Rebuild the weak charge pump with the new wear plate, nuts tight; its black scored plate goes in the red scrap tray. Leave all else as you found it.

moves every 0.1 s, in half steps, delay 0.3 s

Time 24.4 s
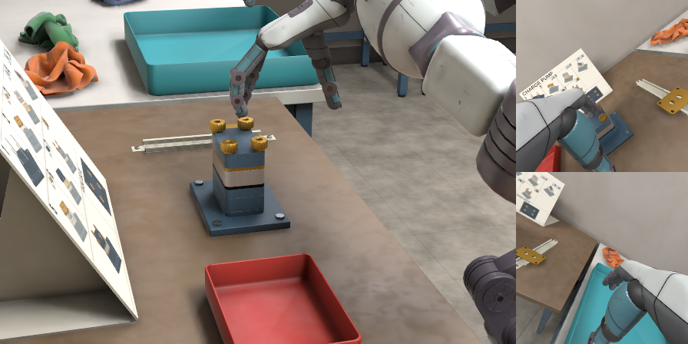C524 R517601702500600500401500488119t521486652i530630654m506630655e638514762 L515610563501600500599499512119t522514652i530370654m506370654e577585460

hold
L500492500
L500480500
L500466500
L501454502
L501454502
L500462500
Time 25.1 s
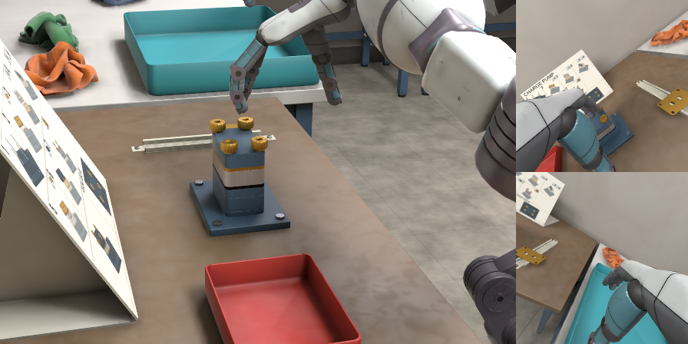C524 R517601702500600500401500488119t521486652i530630654m506630655e638514762 L515606563500600500599500512119t522514652i530370654m506370654e577583460

L499478498
hold
hold
hold
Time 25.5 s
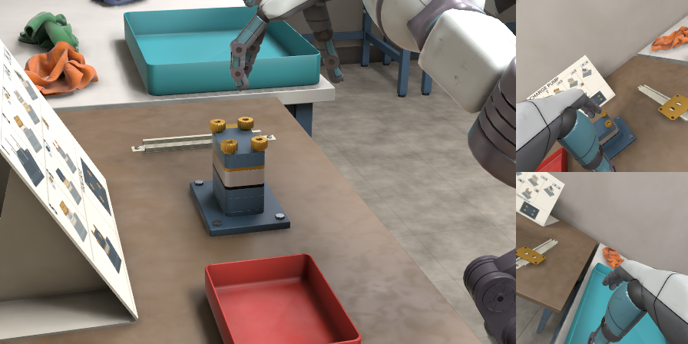C524 R517601702500600500401500488119t521486652i530630654m506630655e638514762 L515599563500600500599500512119t522514652i530370654m506370654e575580461

hold
R500496500 Le505490496
R500492500e501504507 L500502500
R500486500e501506512 Le504492499
R500484500e500502510 Le504496499
R500482500e500494510 Le507492499
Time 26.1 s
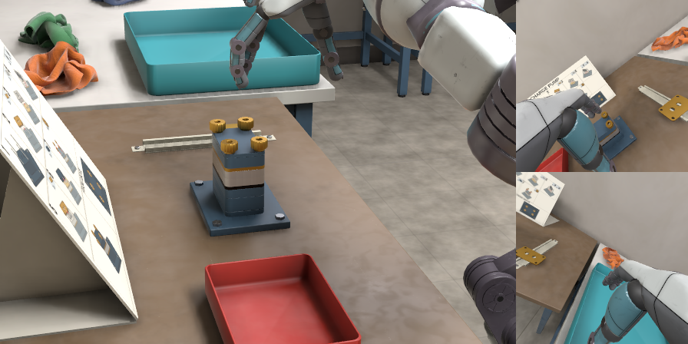C524 R517600702500600500401500488119t521486652i530630654m506630655e638514763 L515599563501600500599499512119t522514652i530370654m506370654e576578461

R500478500e500490510 Le509488498
R500474500e500488510 Le509486498
R500472500e499486508 L500502500e510484497
R500468500e499482508 Le510484497
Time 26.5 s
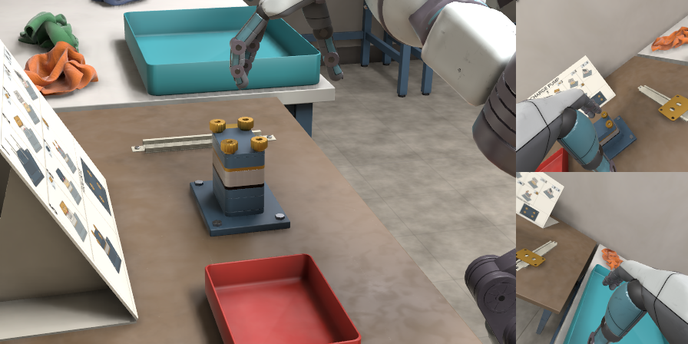C524 R517597702500600500401500488119t521486652i530630654m506630655e638514764 L515599563501600500599499512119t522514652i530370654m506370654e576577461

R500464500e500480510 Le512482499
R500462500e500478510 Le512480499
R500460500e499476508 Le513478497
R500458500e499476508 L500502500e513478497
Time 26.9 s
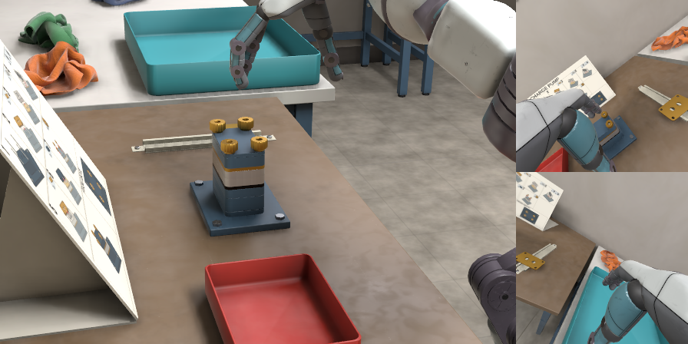C524 R517591702500600500401500487119t521486652i530630654m506630655e638511766 L515599563501600500599499512119t522514652i530370654m506370654e578574460

R500456500e501474507 Le513478497
R500456500e501474507 Le512480499
R500454500e501474507 L500502500e512480499
R500452500e501474507 Le512478499
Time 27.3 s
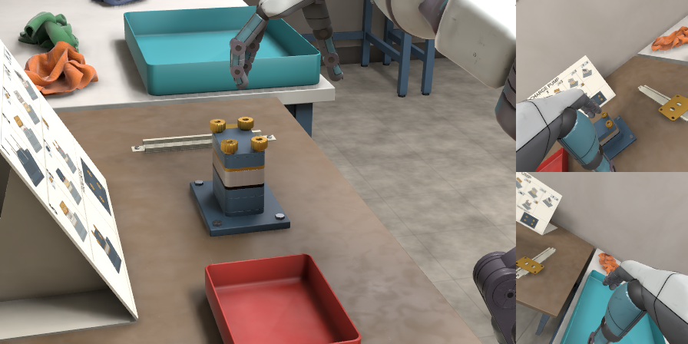C524 R517583702500600500401500488119t521486652i530630654m506630655e638506768 L515599563501600500599499512119t522514652i530370654m506370654e581570460

R500456500e501474507 Le512476499
R500458500e499476508 Le512478499
R500460500e499474508 Le512476499
R500458500e499472508 Le513474500
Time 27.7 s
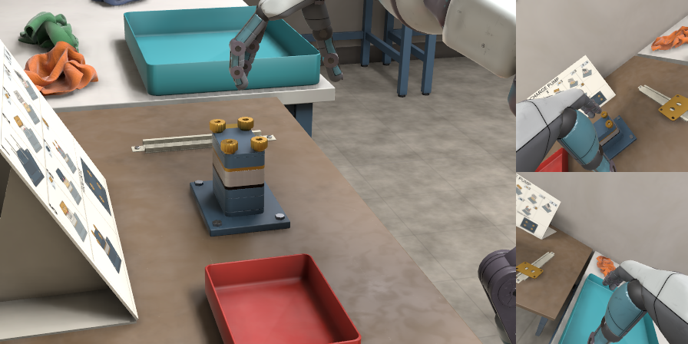C524 R517572702500600500401500488119t521486652i530630654m506630655e638500770 L515599563501600500599499512119t522514652i530370654m506370654e583564460

R500458500e499472508 Le513472500
R500458500500500503500e499474508 Le513472500
R500458500e499472508 Le513472500
R500454500e496472508 Le514470502
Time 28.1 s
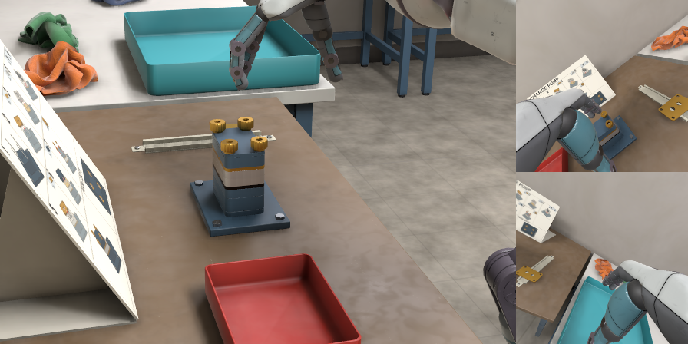C524 R517563702500600500401500487119t521486652i530630654m506630655e637494771 L515599563501600500599499512119t522514652i530370654m506370654e586558460

R500454500e495472509 Le514468502
R500458500e495472509 Le514466502
R500460500e495474509 Le515466503
R500462500e493476511 Le515464503
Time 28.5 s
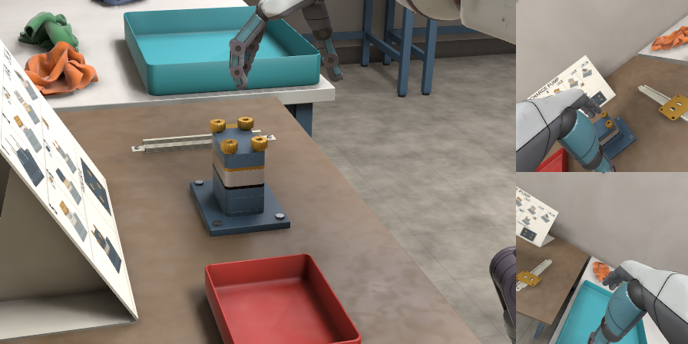C524 R517555702499600500401499487119t521486652i530630654m506630655e637490773 L515599563501600500599499512119t522514652i530370654m506370654e588554460

R500464500e493476511 Le516460505
R500470500e492480509 L500498500e514464505
R500472500e493486508 Le512472506
R500478500e495492506 Le511480504
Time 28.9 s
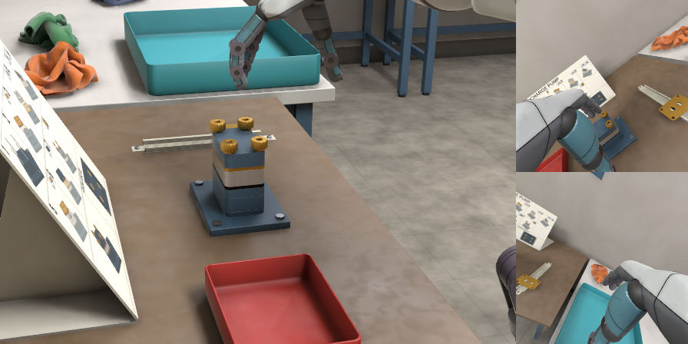C524 R517547702499600500401499487119t521486652i530630654m506630655e636484775 L515599563501600500599499512119t522514652i530370654m506370654e590547461

R500478500500500500500e496492505 L499496498e508480504
R500482500e495494504 Le508482504
R500486500e497494502 L500496500
R500490500500500500500e498500504
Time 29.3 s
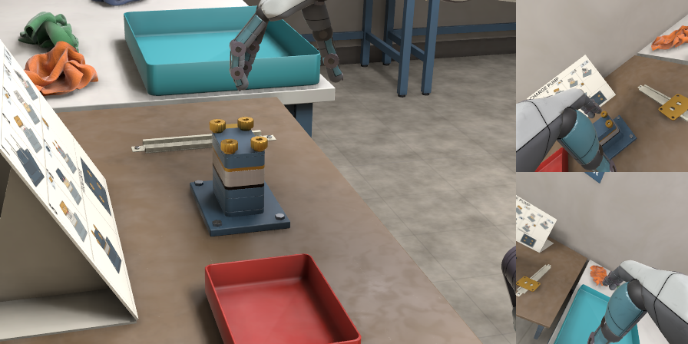C524 R517541702499600500401499488119t521486652i530630654m506630655e635481777 L515599563501600500599499512119t522514652i530370654m506370654e593539462

R500496500e494506502 L500498500
Re494506502
R498498501500500500500
R500500500
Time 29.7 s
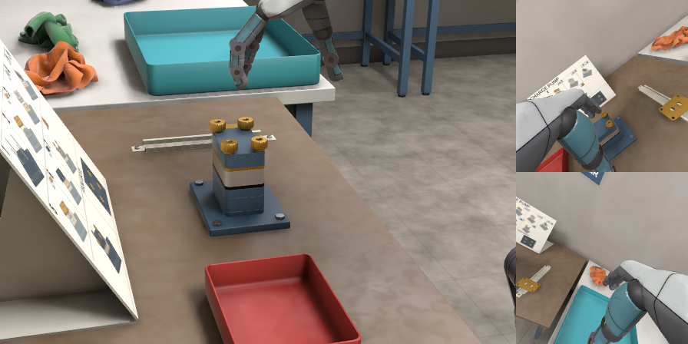C524 R517539702500600500401500488119t521486652i530630654m506630655e634480777 L515599563501600500599499512119t522514652i530370654m506370654e594537463

hold
hold
hold
Li499500500m500506500
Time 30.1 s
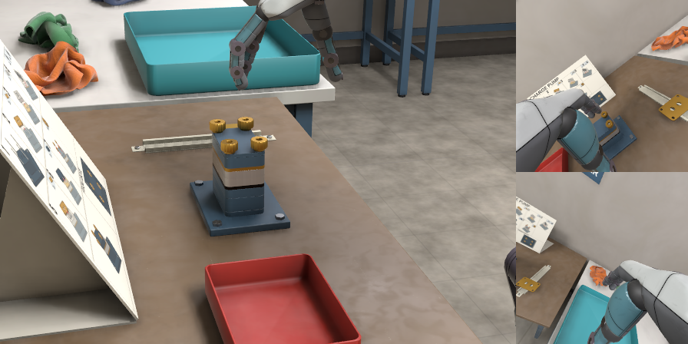C524 R517539702500600500401500488119t521486652i530630654m506630655e634481777 L515599563501600500599499512119t522514652i530370654m506370654e595537463

Li496500500m500535495
Li494500499m501564471
Li494500499m502561449
Li496500499m502535448
hold
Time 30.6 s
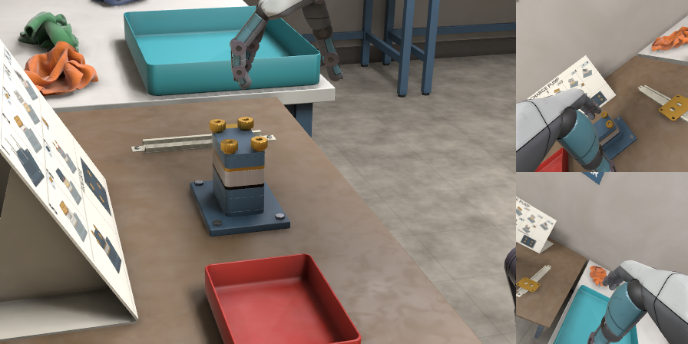C524 R517539702500600500401500488119t521486652i530630654m506630655e634481777 L515599563501600500599499512110t522514652i527371653m506395652e595537463

Lm501503489
Lm501501497
hold
Lm500500499
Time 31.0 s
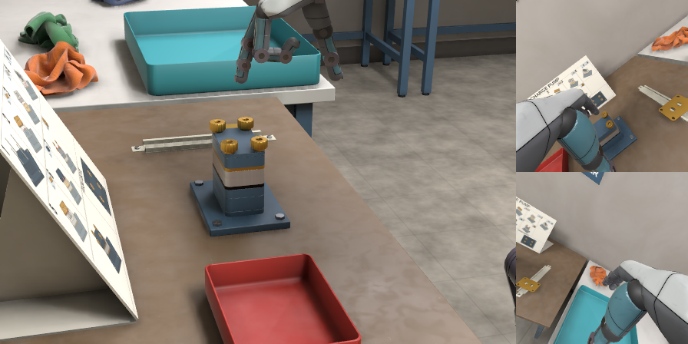C524 R517539702500600500401500488119t521486652i530630654m506630655e634481777 L515599563501600500599499512085t522514652i522371652m508445595e595537463

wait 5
L496500495500516500500t500497501i499511502
L491498489500530500500t500494501i499514502
L488498479500538500500t500491501i500515501
L485496474500538500500t500490500i500512500
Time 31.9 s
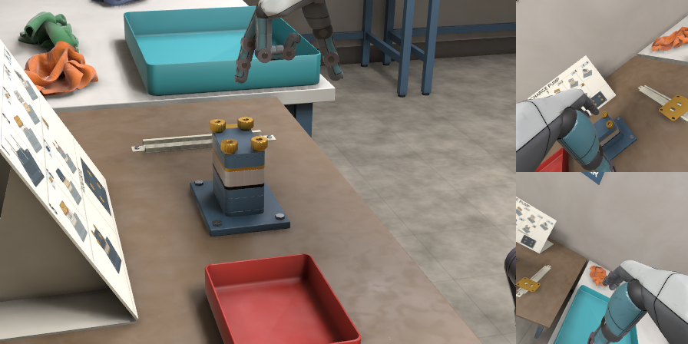C524 R517539702500600500401500488119t521486652i530630654m506630655e634481777 L515599563501600500599499511085t522514652i522372653m509446593e595537462

L479496466500538500500t499490500i500511500e533474474
L475496461502538499500t500490500i500510500
L474500457502540499500t500489500i500510500
L473502455503540500500t500489500i500511500
